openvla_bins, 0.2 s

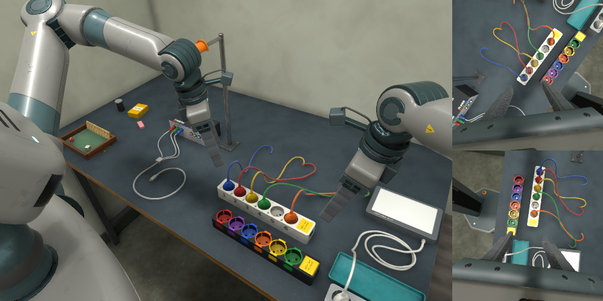R 231 106 611, -14 65 75, 61 -54 58, 80. L -25 0 767, 27 72 63, 12 63 -77, 80. Camera 1490, -7 -77 -64

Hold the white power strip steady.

done
